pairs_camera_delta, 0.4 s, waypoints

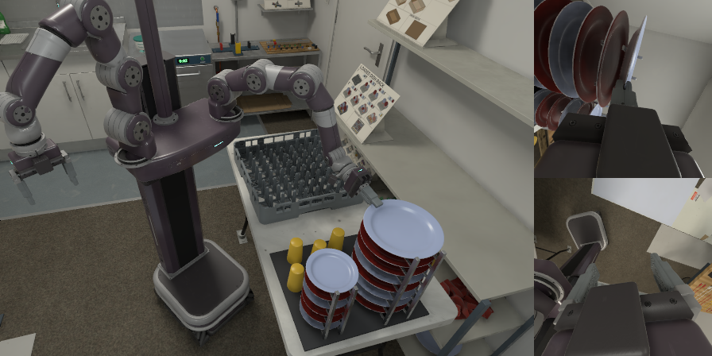R -544 27 865, -3 76 64, -70 45 -56, 94. L 345 83 1073, 50 72 -48, 15 -62 -77, 3. Base. Camera 1083, 3 -76 -65

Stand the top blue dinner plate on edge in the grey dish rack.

R: position x=+0 y=-1 z=+0 | L: position x=-16 y=-118 z=+56 rotation rx=+6.4 ry=+13.1 rz=-0.4 grip=-3 | base forward=+0 left=+0 turn_left=+0.0
